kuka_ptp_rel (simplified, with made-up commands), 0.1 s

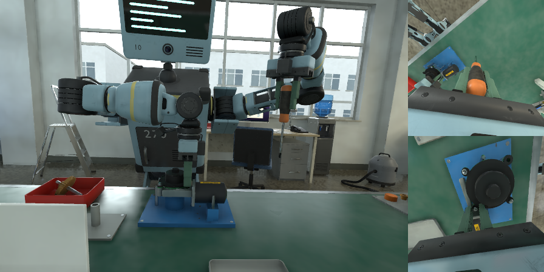R joints 124 -2 -92 87 -86 88 0, 438 97 107, 0 0 -100, -100 2 0, 16. L joints 150 64 -87 103 113 -116 -1, 430 362 329, -1 -1 -100, 72 69 -1, 29. Torso joints 372. Base. Camera 995 107 318, -99 6 -15, 5 100 4

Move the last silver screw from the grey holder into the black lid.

R: PTP_REL {A1 1.14, A2 0.88, A3 1.11, A4 0.69, A5 1.08, A6 1.15, A7 -0.09}
L: GRIP(0.4)
